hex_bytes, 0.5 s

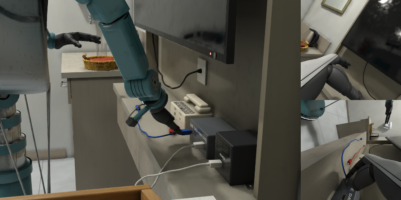R 75 362 1072, 67 73 12, -23 5 97, 0, tips 15 36 123, 17 54 125, 7 44 67. L -243 177 1595, 85 18 -49, -51 11 -85, 96, tips 15 12 123, 21 -106 124, 4 -106 125. Base. Camera 405, 0 25 97, 100 0 0

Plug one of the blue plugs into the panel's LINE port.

8168157F992A7A994BFF5800800800800800800800800800800800800800800800000800800800800800800800800800800800800
